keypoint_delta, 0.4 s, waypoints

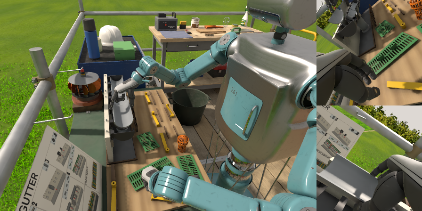R -146 485 682, -11 96 -24, -96 -17 -23, 44, tips 15 10 124, 15 94 127, 6 44 63. L 2 600 359, 0 100 2, 56 1 -83, 16, tips 15 -31 124, 24 -63 125, 6 -62 125. Base. Camera 1456, 2 57 82, 100 -4 0

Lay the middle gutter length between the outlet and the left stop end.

R495511497484498494514502501t501518498i501483501m500500500 L500500500498500504503500497t500500500i500500500m500500500 B500500500
